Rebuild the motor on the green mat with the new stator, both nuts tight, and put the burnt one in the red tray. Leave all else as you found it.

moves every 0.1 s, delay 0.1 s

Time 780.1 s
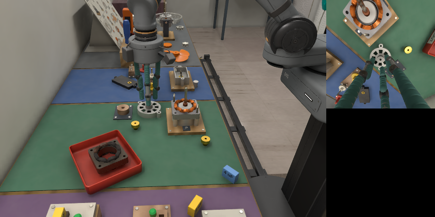C534 R485606426500600500504500400036e532496419

R501513500500499500500
R501514500
R500510500
R500506500
hold
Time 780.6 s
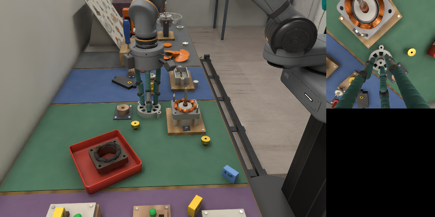C534 R486611426500600500505500400036e529498420

R500500500
R500499500500500500480
hold
R500500500
hold
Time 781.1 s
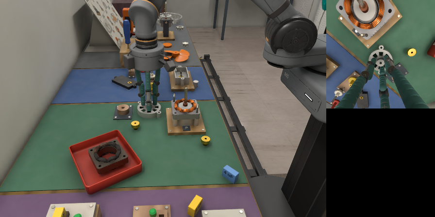C534 R486612426500600500505500400025e529499420

hold
hold
hold
hold
hold
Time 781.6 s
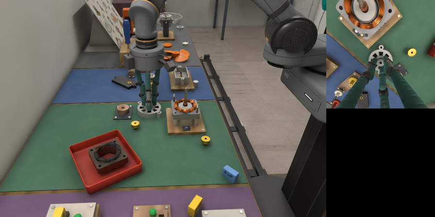C534 R486612426500600500505500400024e529499420

hold
R500492500
R500483500
R500471500
R501461500
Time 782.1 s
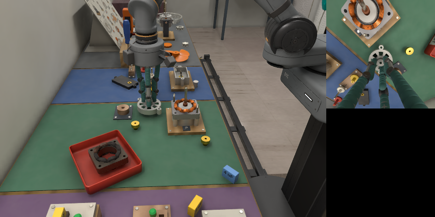C534 R486607426500600500505500400024e531497420

R503454499
R507453496
R516456491e527483490
R525462487
R534470482
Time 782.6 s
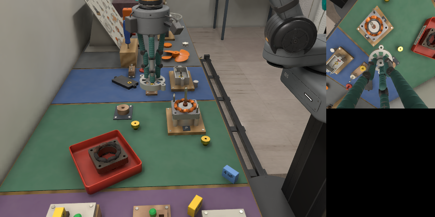C534 R489585424499600500505500400024e543488417

R540479480
R543488479500501499500
R541496479
R531508484
R520517490
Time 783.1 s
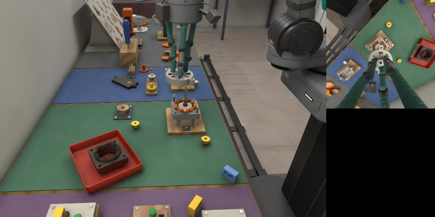C534 R511575413499600500504500400024e565479410

R509518496
R502513499
R500506500
R500502499
hold
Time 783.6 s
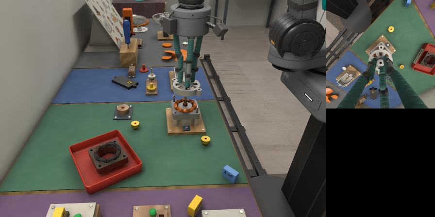C534 R514582411500600500504500400024e566479408

hold
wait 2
R500502501
R500504501500501500500
R500505501
R500505500
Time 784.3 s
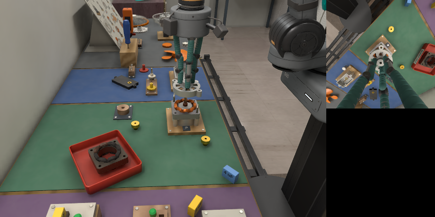C534 R515583411500600500503500400024e565479408

R500505500
R500505500
R500506500
R500506500
R500505500
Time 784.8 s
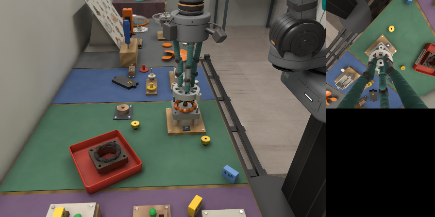C534 R514586411500600500503500400024e564480408

R500504500
R500505500
R500505500
R500505500
R500505500
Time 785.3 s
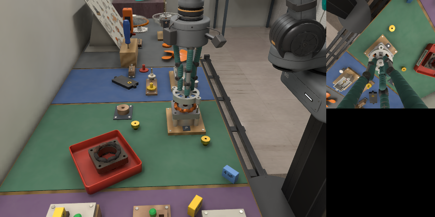C534 R514589411500600500503500400024e562480408

R500505500
R500505500
R500505500
R500505500
R500505500
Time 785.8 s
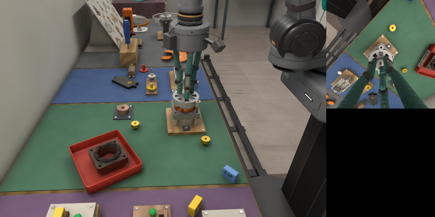C534 R514592411500600500503500400024e560481408

R500505500
R500505500
R500506500
R501506500
R500505500
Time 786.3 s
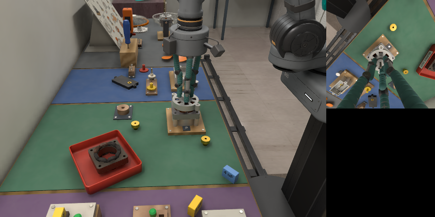C534 R514595411500600500503500400024e558482408

R500504500
R500504500
R500503500
hold
hold
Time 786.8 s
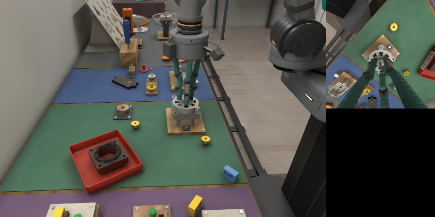C534 R514597411500600500503500400024e557482408

R500501500500500500510
R500500500
hold
hold
hold
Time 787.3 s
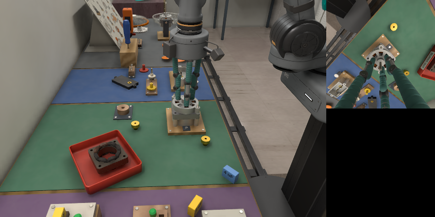C534 R514597411500600500503500400034e557482408

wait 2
R500491500
R500481500500499500500
R500473500500496500500
R498470500500492500500
R489472498500485500500
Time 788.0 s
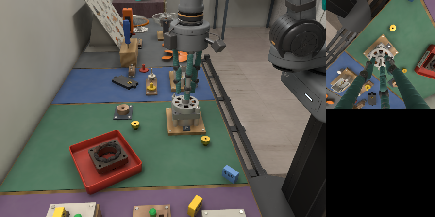C534 R514592411500600500504500400034e562480408

R478479494500478499500
R464493491500471499500
R454505489500466500500
R451515489500462500500
R453521489500461501500
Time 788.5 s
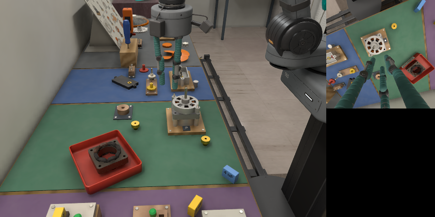C534 R500582408500600500548500412034e553483410

R456528489500462501500
R461533491500465501500
R470540493499471501500
R479542495499477502500
R489535498499484502500
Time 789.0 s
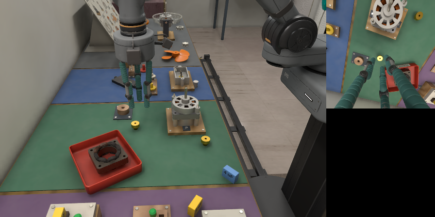C534 R479598403502600500591499459034e530497409

R496524499500491501500
R500512500500496501500
hold
R500500500
hold
